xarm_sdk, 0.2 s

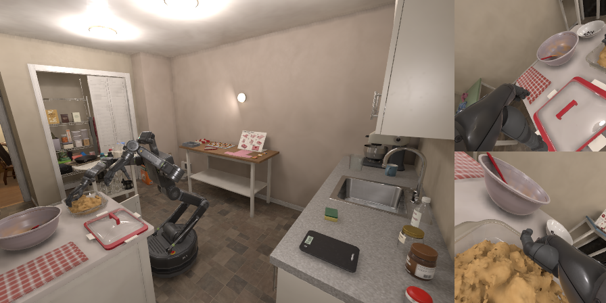R 642 -69 54, 6 10 -99, 99 13 8, 0, tips 62 87 73, 21 93 125, 4 98 124, -13 95 121, -28 104 102. L 458 402 319, 0 0 -100, -100 0 0, 96, tips 15 12 123, 21 -106 124, 4 -106 125, -13 -107 122, -28 -104 102. Base. Camera 713 1637 763, -65 -71 -25, -73 68 -2
right.set_servo_cartesian([642.2, -69.1, 54.5, 175.6, -4.9, 97.7])
right.set_gripper_position(0)
right.move_thumb(62.0, 86.6, 72.8)
right.move_index(21.2, 93.1, 125.4)
right.move_middle(4.4, 97.9, 124.4)
right.move_ring(-12.9, 94.9, 121.3)
right.move_little(-28.1, 104.4, 102.0)
left.set_servo_cartesian([457.9, 401.6, 318.5, 180.0, -0.1, -90.0])
left.set_gripper_position(850)
left.move_thumb(15.0, 12.0, 123.1)
left.move_index(21.1, -105.7, 124.2)
left.move_middle(4.0, -106.2, 125.3)
left.move_ring(-12.5, -106.9, 121.5)
left.move_little(-28.1, -104.4, 102.2)
base.move(0.0, 0.0, 0.0)

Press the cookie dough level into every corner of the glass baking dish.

right.set_servo_cartesian([634.2, -83.4, 47.5, 176.1, -5.0, 104.1])
right.set_gripper_position(1)
right.move_thumb(63.4, 86.7, 72.9)
right.move_index(21.2, 93.5, 125.3)
right.move_middle(4.3, 93.5, 125.0)
right.move_ring(-12.8, 94.5, 121.8)
right.move_little(-28.2, 104.3, 102.2)
left.set_servo_cartesian([458.8, 401.6, 318.1, 179.9, -0.1, -90.0])
base.move(0.1, 0.0, 0.0)
